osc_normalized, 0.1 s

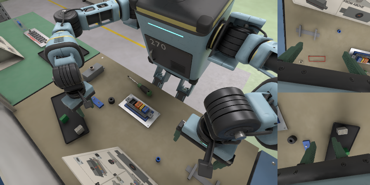R 545 -102 960, 0 0 -100, 100 9 0, 44. L 451 326 1066, 0 0 -100, 0 -100 0, 110. Base. Camera 656 293 1504, -47 -41 -78, -65 76 -1

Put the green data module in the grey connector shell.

[0.104, -0.115, -0.048, -0.001, -0.002, 0.019, 0.21, 0.000, 0.000, 0.000, 0.000, 0.000, 0.000, -1.00, 0.000, 0.000, 0.000]
